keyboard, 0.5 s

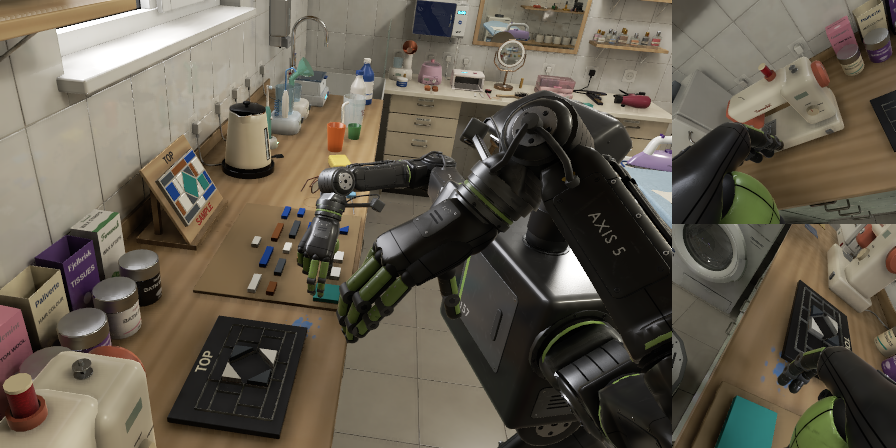R 18 666 942, -2 100 -1, -28 -1 -96, 66, tips 15 7 124, 24 87 125, 6 87 125, -10 40 66, -21 39 60. L 94 341 432, 0 100 0, 98 0 20, 96, tips 15 12 123, 21 -106 124, 4 -106 125, -13 -107 122, -28 -104 102. Base. Camera 725, 4 48 87, 100 -7 0

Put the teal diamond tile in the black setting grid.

R> d12 f12 w11 q7
